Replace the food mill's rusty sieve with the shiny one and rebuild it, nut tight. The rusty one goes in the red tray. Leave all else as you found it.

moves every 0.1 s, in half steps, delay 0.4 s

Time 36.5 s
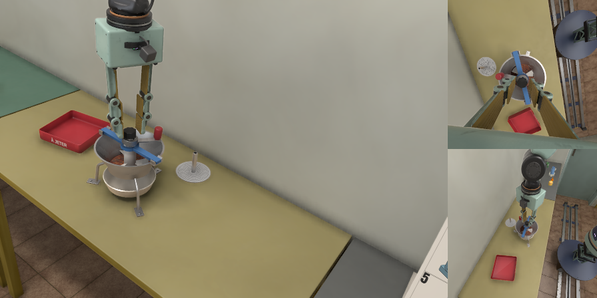C534 R461631459500600500408500461040e440442408

R500500500500500500460
hold
hold
hold
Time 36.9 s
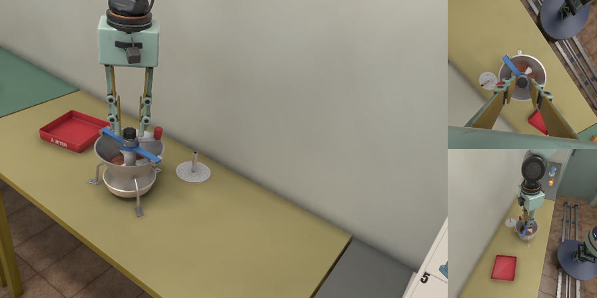C534 R461632459500600500401500486040e440442408

hold
hold
R500500500500486500500
R500498500500456500500
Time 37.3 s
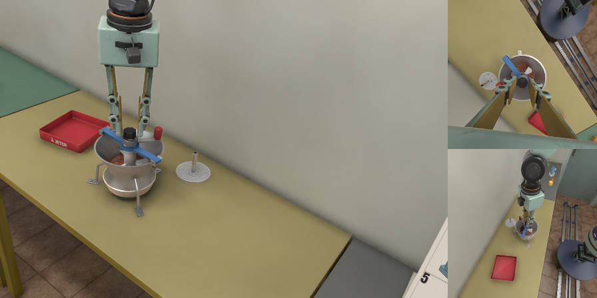C534 R461632459500600500401500486028e440442408

R500498500500428500500
R500498500500416500500
R500496500500416500500
R500496500500416500500
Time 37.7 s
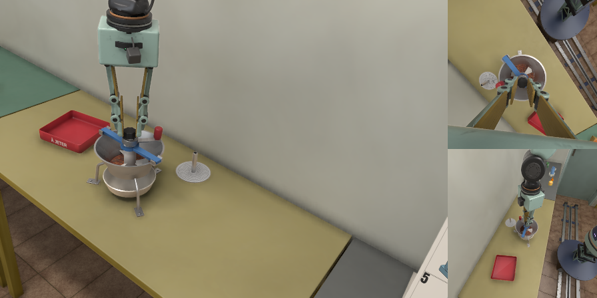C534 R461632459500600500402500479027e440442408

R500496500500416500500
R500494500500416500500
R499494498500416500500
R499494498500414500500
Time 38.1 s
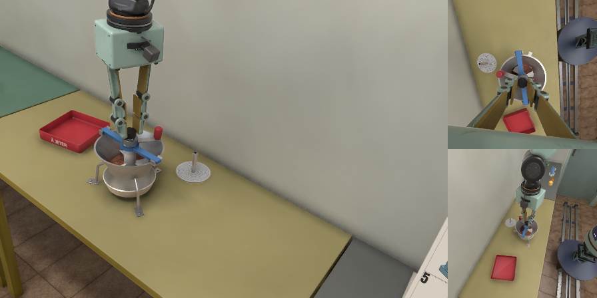C534 R461632459500600500430500428027e440442408

R499492498500414500500
R499492498500416500500
R499492498500416500500
R499490498500416500500
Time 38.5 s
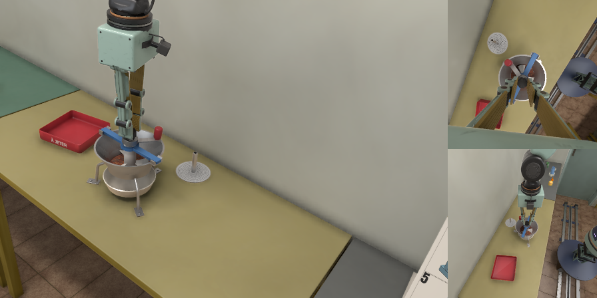C534 R461632459500600500484500401027e441442408

R499490498500416500500
R499490498500420500500
R499490498500446500500
R500490497500478500500
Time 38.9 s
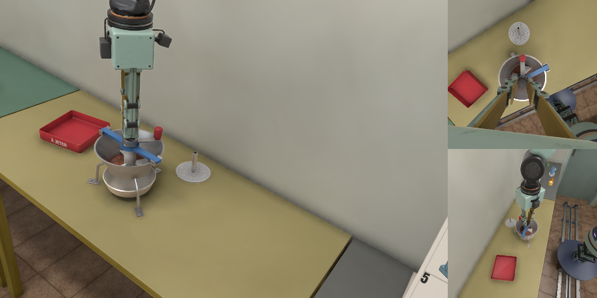C534 R461632459500600500544500410027e440442408

hold
R500490497500500500500
hold
hold
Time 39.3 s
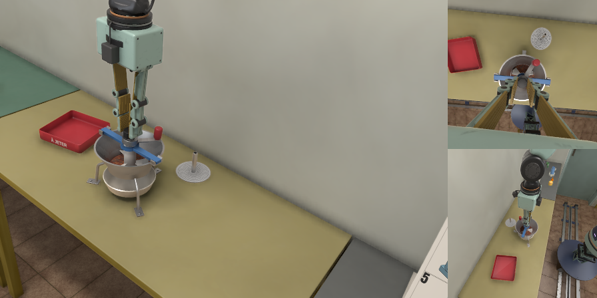C534 R461632459499600500580501440027e440442408

R500490497500500500513
hold
hold
hold
